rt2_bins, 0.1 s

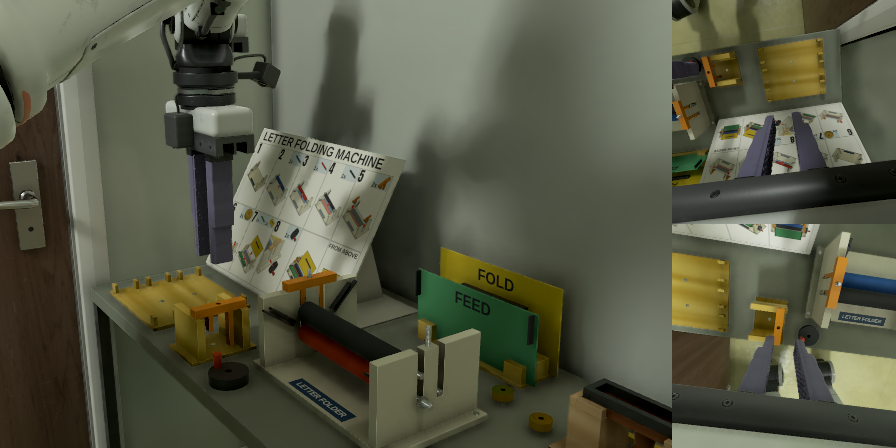R 491 44 886, 0 0 -100, -22 -98 0, 28. L 617 196 983, 0 0 -100, 21 98 0, 24. Base. Camera -12 -613 1140, 71 65 -27, 68 -74 0

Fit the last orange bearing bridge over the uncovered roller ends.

0 129 130 126 128 128 128 198 128 128 128 128 128 128 206 128 128 128
